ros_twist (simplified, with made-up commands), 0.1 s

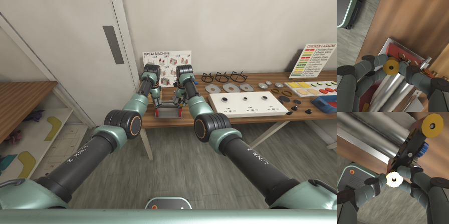R 664 -81 129, 0 -1 -100, 58 -81 1, 13, tips 0 -16 145, 12 14 146, -12 15 146. L 666 82 129, -2 1 -100, 88 48 -1, 14, tips 0 16 145, 12 -15 146, -12 -15 146. Base. Head 0 49. Camera 134 0 671, 65 0 -76, 0 -100 0

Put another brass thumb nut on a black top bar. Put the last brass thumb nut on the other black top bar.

right_twist: {linear: {x: 0.013, y: 0.001, z: 0.000}, angular: {x: -0.01, y: -0.02, z: -2.05}}
right_gripper: {position: 0.000}
right_thumb: {thumb_x: 0.000, thumb_y: 0.000, thumb_z: 0.000}
right_index: {index_x: 0.000, index_y: 0.000, index_z: 0.000}
right_middle: {middle_x: 0.000, middle_y: 0.000, middle_z: 0.000}
left_twist: {linear: {x: 0.001, y: -0.004, z: 0.001}, angular: {x: -0.01, y: 0.00, z: -1.79}}
left_gripper: {position: 0.000}
left_thumb: {thumb_x: 0.000, thumb_y: 0.000, thumb_z: 0.000}
left_index: {index_x: 0.000, index_y: 0.000, index_z: 0.000}
left_middle: {middle_x: 0.000, middle_y: 0.000, middle_z: 0.000}
cmd_vel: {linear: {x: 0.000, y: 0.000}, angular: {z: 0.00}}
head: {pan: 0.00, tilt: 0.00}
